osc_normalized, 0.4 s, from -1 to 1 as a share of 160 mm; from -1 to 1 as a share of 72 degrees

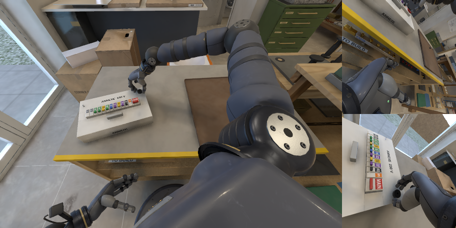R 599 -275 80, -1 0 -100, 85 52 -1, 33, tips 15 23 124, 23 70 125, 6 71 125, -10 41 66, -21 39 60. L 236 9 23, -60 -78 -18, -77 49 42, 96, tips 15 12 123, 21 -106 124, 4 -106 125, -13 -107 122, -28 -104 102. Base. Head -43 53. Camera 105 -50 544, 44 -41 -79, -68 -73 0

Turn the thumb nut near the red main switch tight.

[-0.001, 0.003, 0.002, -0.002, 0.000, 0.421, 0.35, -0.001, 0.009, 0.000, -0.001, -0.010, -0.003, 0.006, -0.006, 0.000, 0.000, 0.000, 0.000, 0.000, 0.000, 0.000, 0.000, 0.000, 0.000, 0.000, 0.000, 0.000, -1.00, 0.000, 0.000, 0.000, 0.000, 0.000, 0.000, 0.000, 0.000, 0.000, 0.000, 0.000, 0.000, 0.000, 0.000, 0.000, 0.000, 0.000, 0.000, 0.000, 0.000]
